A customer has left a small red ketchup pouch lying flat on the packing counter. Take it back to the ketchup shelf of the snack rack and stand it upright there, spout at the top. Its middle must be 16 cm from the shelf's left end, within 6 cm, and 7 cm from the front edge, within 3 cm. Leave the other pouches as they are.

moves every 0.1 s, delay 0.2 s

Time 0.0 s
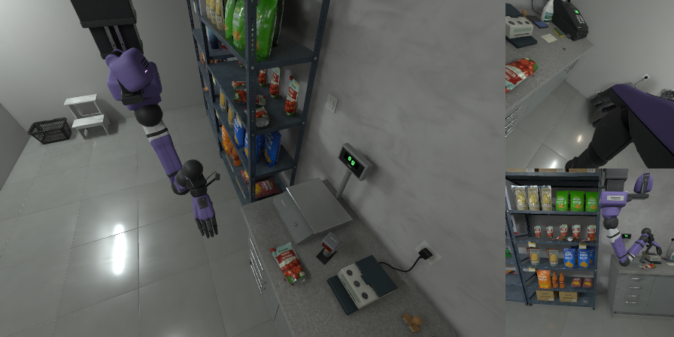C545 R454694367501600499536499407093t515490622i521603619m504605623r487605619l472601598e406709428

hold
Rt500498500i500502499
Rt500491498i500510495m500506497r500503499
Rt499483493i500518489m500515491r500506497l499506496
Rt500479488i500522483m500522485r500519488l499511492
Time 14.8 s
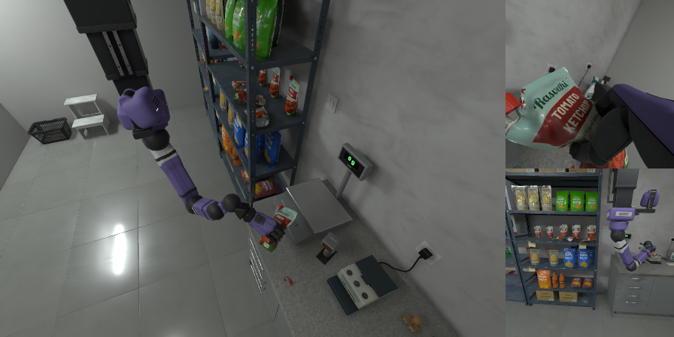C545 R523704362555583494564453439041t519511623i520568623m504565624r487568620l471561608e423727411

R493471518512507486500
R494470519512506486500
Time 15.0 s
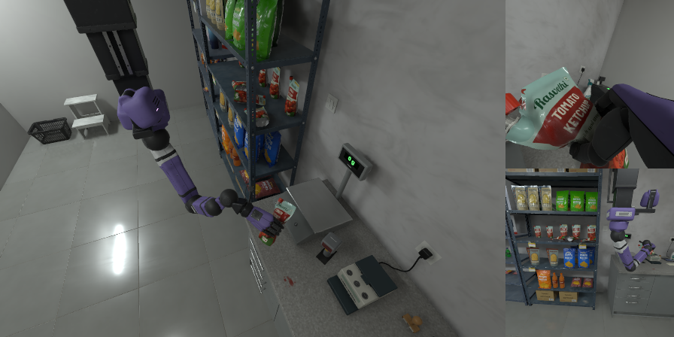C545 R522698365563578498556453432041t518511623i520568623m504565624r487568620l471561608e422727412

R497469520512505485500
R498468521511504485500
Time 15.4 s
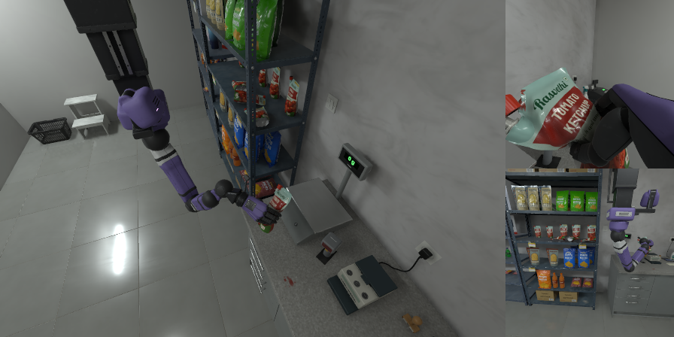C545 R520686373577564504541456420041t518511623i520568623m504565624r487568620l471561608e422729416

R496472521513503486500
R494474520513503486500
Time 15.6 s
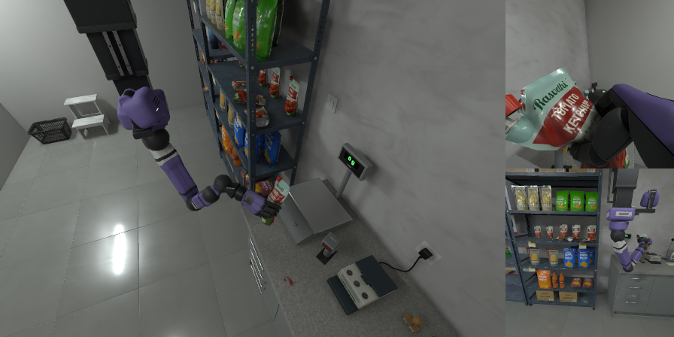C545 R520679378584554507534458416041t517511623i520568623m504565624r487568620l471561608e422730419

R491476519513503486500
R490480521514502487500
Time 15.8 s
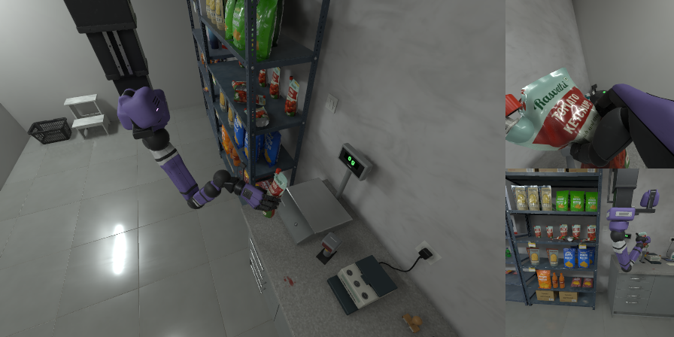C545 R519673382589545509528463412041t517511623i520568623m504565624r487568620l471561608e422731422

R488483516514501488500
R489487513513501490500
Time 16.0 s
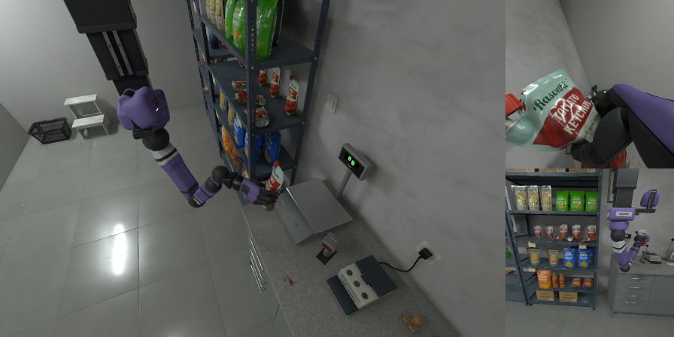C545 R518668386593535511523468408041t517511623i520568623m504565624r487568620l471561608e422732426

R491492510510501493500
R495495508506500496500
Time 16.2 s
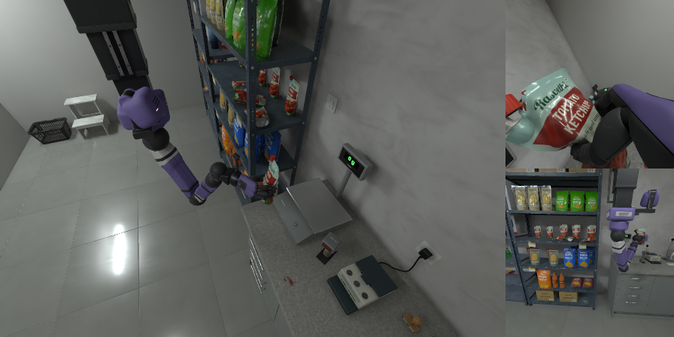C545 R515664390596526514520476405041t517511623i520568623m504565624r487568620l471561608e422733429

R498497503503500498500
R499499500
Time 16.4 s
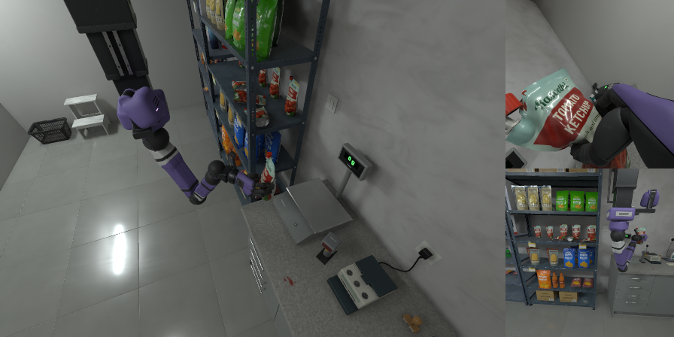C545 R513662392597519515519482403041t517511623i520568623m504565624r487568620l471561608e422733431

hold
hold
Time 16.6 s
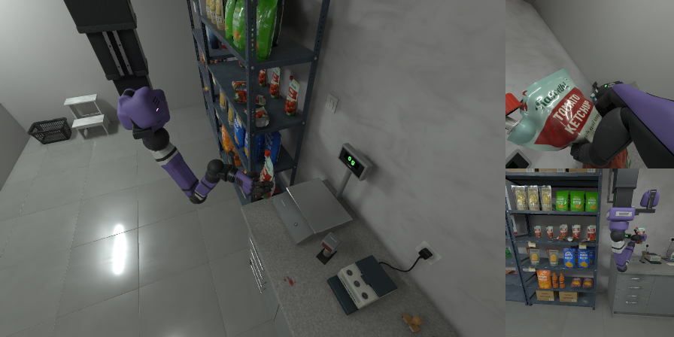C545 R513662393597517516518484403041t517511623i520568623m504565624r487568620l471561608e422734432

hold
hold
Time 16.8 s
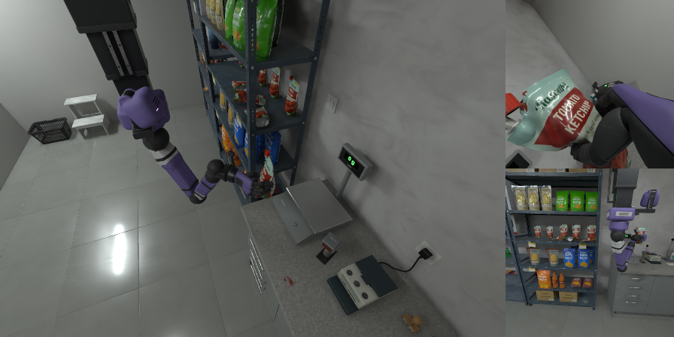C545 R513662393597517516518484403041t517511623i520568623m504565624r487568620l471561608e422734432

B499500500
B497500500
B494500500
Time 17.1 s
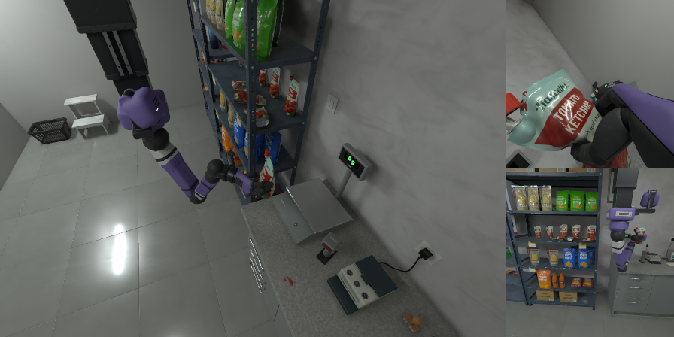C545 R513662393597517516518484403041t517511623i520568623m504565624r487568620l472561608e422734432

R500499500 B490500500
B486500500
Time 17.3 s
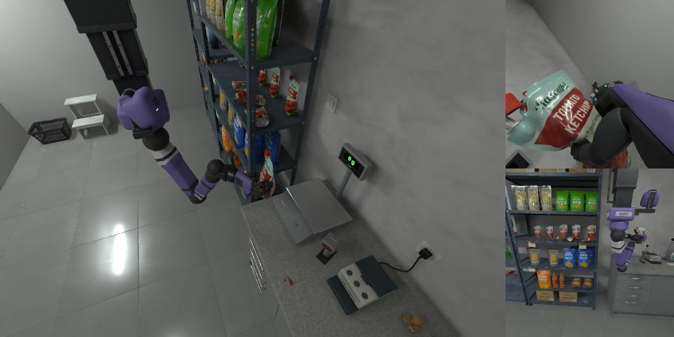C545 R513662394597517516518484403041t517511623i520568623m504565624r487568620l472561608e421734432

B483500500
B479500500
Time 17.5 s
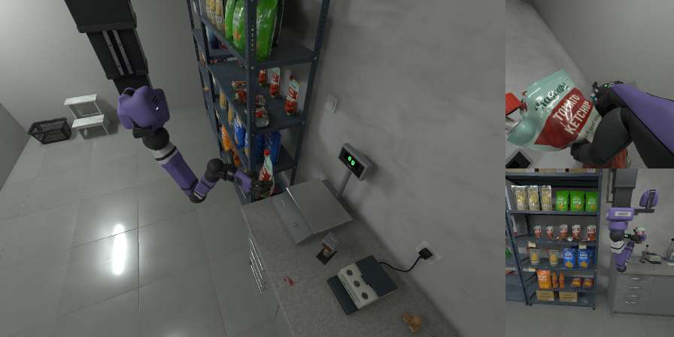C545 R512662395597517516518484403041t517511623i520568623m504565624r487568620l472561608e421734434

B476500500
B472500501
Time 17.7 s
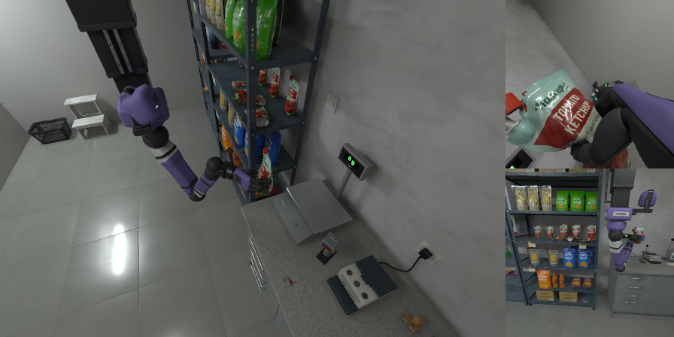C545 R511662398597517516518484403041t517511623i520568623m504565624r487568620l472561608e420734437

B468500501
B465500501
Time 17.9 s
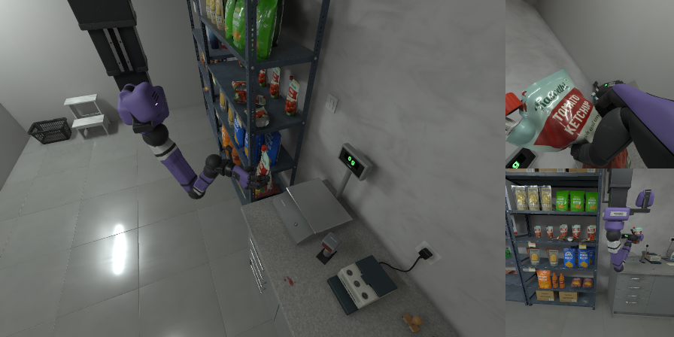C545 R509662403597517516518484403041t517511623i520568623m504565624r487568620l472561608e418734441

B461500500
B458500500
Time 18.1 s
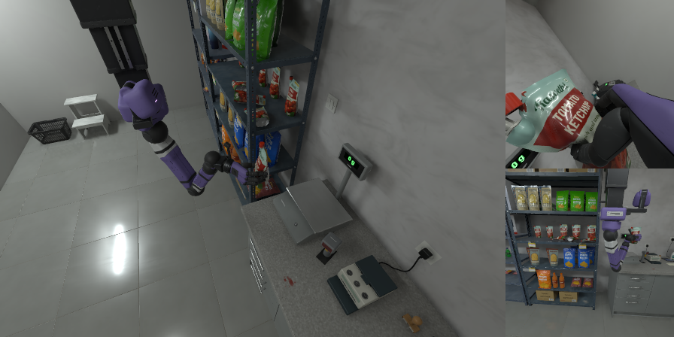C545 R507662409597517516519484403041t517511623i520568623m504565624r487568620l472561608e416734447

B455500500
B452500501
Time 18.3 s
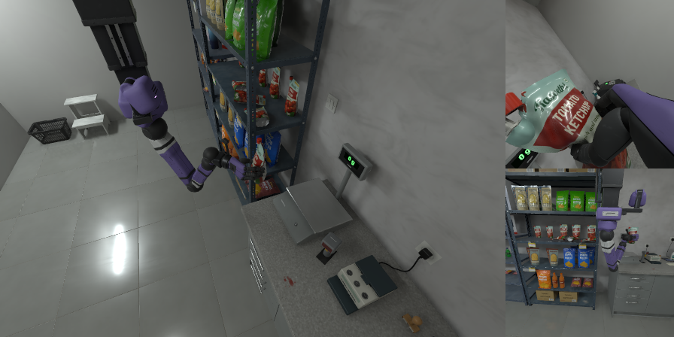C545 R504662416597517516519484403041t516511623i520568623m504565624r487568620l472561608e413734454

B449500501
B446501500
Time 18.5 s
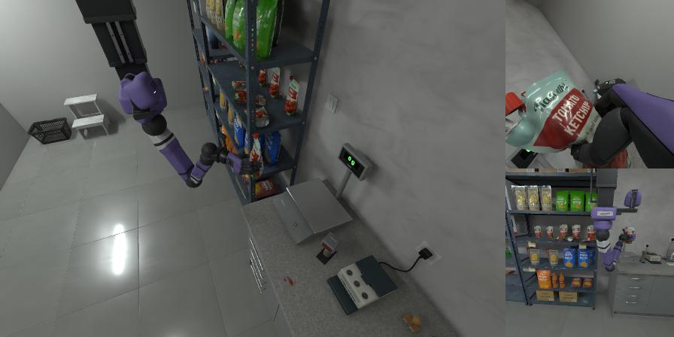C545 R501662424597517516519484403041t516511623i520568623m504565624r487568620l472561608e410734462

B443501500
B440500501
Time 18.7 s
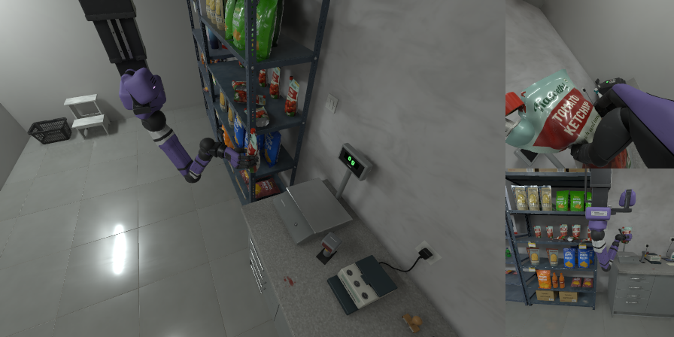C545 R498662434597517516519484403041t516511623i520568623m504565624r487568620l472561608e407734472

B438500501
B436501501
